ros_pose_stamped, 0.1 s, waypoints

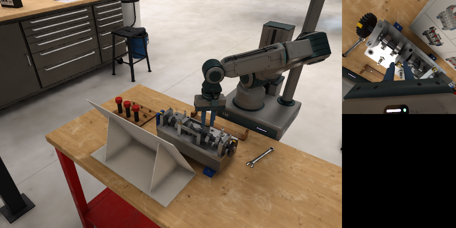R 482 6 171, 0 0 -100, 71 -71 0, 23. Base. Camera 1190 402 783, -63 -52 -58, -64 77 0
pose: {position: {x: 0.4816, y: 0.0060, z: 0.1709}, orientation: {x: 0.924, y: 0.382, z: 0.002, w: 0.001}}
gripper: {position: 0.0231}
base: {forward: 0.0000, left: 0.0000, turn_left: 0.000}

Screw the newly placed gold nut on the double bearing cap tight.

pose: {position: {x: 0.4817, y: 0.0051, z: 0.1698}, orientation: {x: 0.797, y: 0.604, z: 0.000, w: 0.005}}
base: {forward: -0.0001, left: 0.0000, turn_left: 0.001}
